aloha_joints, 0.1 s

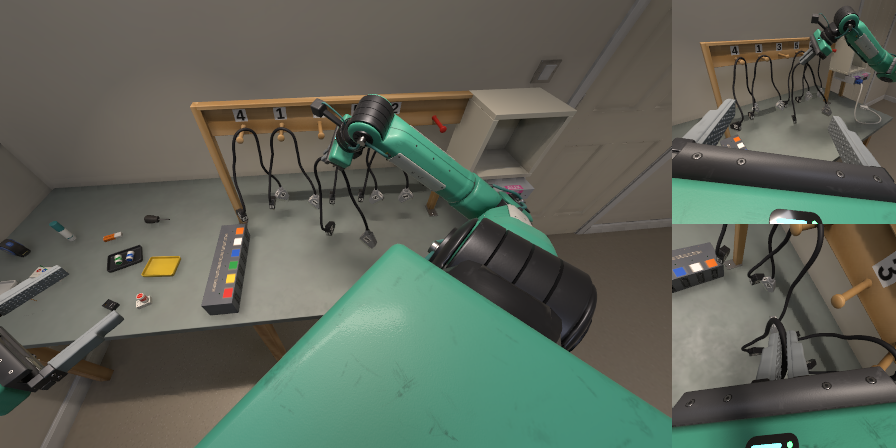R joints 3 60 15 132 -132 88 -8, 515 -461 420, 68 -11 -72, 37 -80 47, 8. L joints 15 18 -6 130 86 -69 139, 471 70 470, 24 -97 -7, -96 -23 -16, 110. Torso joints 774. Camera 107 -59 803, 45 -48 -75, -73 -68 0
[0.267, 0.317, -0.106, 2.277, 1.498, -1.210, 2.427, 1.00, 0.052, 1.040, 0.260, 2.296, -2.305, 1.537, -0.133, 0.07, 0.774]

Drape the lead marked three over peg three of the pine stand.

[0.266, 0.318, -0.106, 2.278, 1.499, -1.210, 2.426, 1.00, 0.200, 1.108, 0.180, 2.252, -2.257, 1.563, -0.157, 0.00, 0.775]
